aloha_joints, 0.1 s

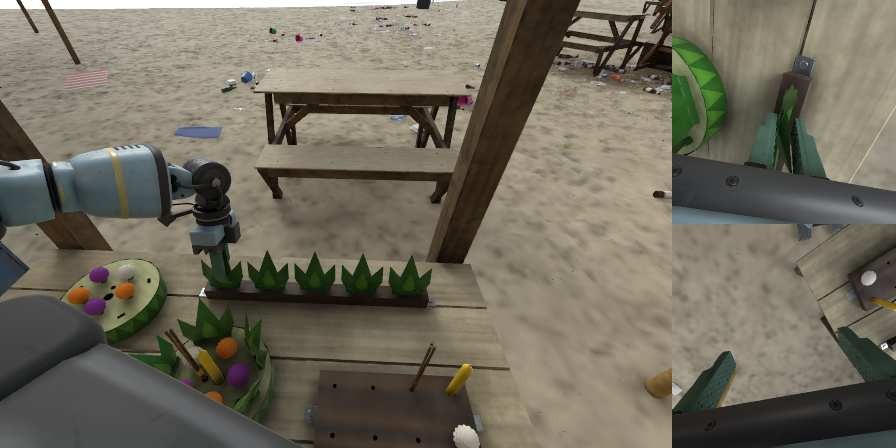R joints 8 118 31 129 -57 86 -132, 325 -327 336, 0 0 -100, 0 100 0, 110. L joints 106 64 -106 91 -79 84 135, 428 412 72, -28 -10 -96, 89 34 -29, 17. Torso joints 465. Base. Head 23 42. Camera 152 32 570, 68 29 -67, 39 -92 0
[1.855, 1.120, -1.851, 1.587, -1.380, 1.461, 2.356, 0.15, 0.147, 2.065, 0.536, 2.243, -0.997, 1.501, -2.310, 1.00, 0.465, 0.000, 0.000, 0.000, 0.396, 0.734]

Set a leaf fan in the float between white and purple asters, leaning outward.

[1.855, 1.121, -1.851, 1.587, -1.380, 1.460, 2.357, 0.13, 0.147, 2.065, 0.536, 2.243, -0.997, 1.501, -2.310, 1.00, 0.465, 0.000, 0.000, 0.000, 0.396, 0.734]
